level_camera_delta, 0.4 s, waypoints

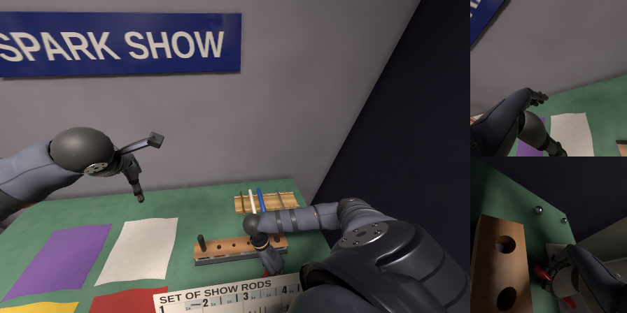R 133 733 186, -12 98 -18, 81 -1 -58, 11, tips 15 33 125, 21 60 127, 4 58 126, -13 52 122, -28 52 109. L -277 347 295, 0 100 0, 50 0 -86, 96, tips 15 12 123, 21 -106 124, 4 -106 125, -13 -107 122, -28 -104 102. Base. Head -30 40. Camera 1551, 0 64 77, 100 0 0

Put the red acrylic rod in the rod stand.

R500473504500500500489t501514496i499491497m500495498r500498499l500500500 L500500501 B500500500
